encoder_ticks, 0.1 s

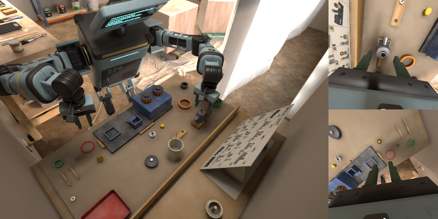R joints 146 57 -98 98 -73 104 -126, 490 -343 233, 0 -1 -100, -22 -98 1, 30. L joints 129 23 -92 63 97 -96 -38, 632 182 154, 1 0 -100, -98 -21 -1, 60. Torso joints 394. Base. Camera 1027 -373 835, -53 42 -74, 57 82 5
3713,2700,934,3160,1218,3231,615,30,3511,2313,1004,2769,3155,953,1619,60,394,0,0,2048

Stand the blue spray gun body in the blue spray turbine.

3713,2700,934,3160,1218,3231,615,30,3486,2320,1002,2784,3140,974,1625,60,394,0,0,2048
